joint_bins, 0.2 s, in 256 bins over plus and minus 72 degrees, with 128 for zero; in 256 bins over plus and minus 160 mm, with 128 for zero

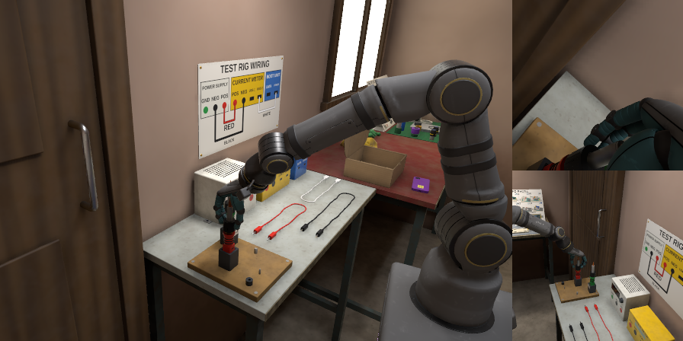R joints -17 13 -8 111 -34 27 54, 529 37 137, -1 0 -100, 95 -31 -1, 28, tips 13 19 105, 21 59 105, 6 60 105. Torso joints 460. Base. Camera 206 676 559, 36 -85 -38, -91 -40 5

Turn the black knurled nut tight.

157 128 151 129 168 121 62 92 128 128 128 127 129 128 128 128 128 128 128 128 128
